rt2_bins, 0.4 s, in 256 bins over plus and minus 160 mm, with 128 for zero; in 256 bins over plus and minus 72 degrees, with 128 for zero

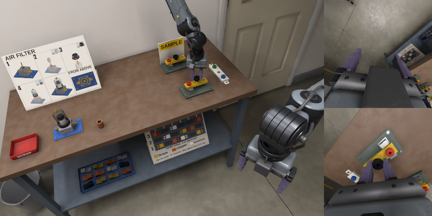R 46 -354 87, 0 0 -100, 49 -87 -1, 30. L 483 140 283, 0 0 -100, 0 -100 0, 94. Base. Camera 839 172 882, -48 -49 -73, -63 77 -10

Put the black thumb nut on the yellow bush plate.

0 128 128 124 128 128 128 255 128 128 128 128 128 128 0 128 128 128
